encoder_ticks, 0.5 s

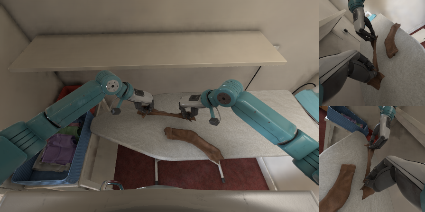R joints 32 36 -46 106 54 -64 -13, 427 -115 978, 0 0 -100, 53 85 0, 0, tips 16 34 123, 21 47 124, 7 45 124. L joints 43 27 -54 92 63 -64 -26, 449 62 977, 0 1 -100, -32 95 1, 0, tips 16 -46 121, 20 -60 126, 4 -53 124. Torso joints 456. Base. Head 0 54. Camera 100 0 1503, 58 0 -81, 0 -100 0
2413,2453,1529,3249,2658,1319,1904,0,16,34,123,21,47,124,7,45,124,2539,2357,1431,3094,2767,1322,1748,0,16,-46,121,20,-60,126,4,-53,124,456,0,0,2048,2047,2667

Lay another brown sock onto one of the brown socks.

2321,2567,1580,3345,2657,1361,1953,0,18,64,110,18,27,113,5,37,119,2571,2262,1391,3028,2774,1306,1695,0,18,-67,111,20,-38,116,5,-45,120,456,0,0,2048,2047,2667
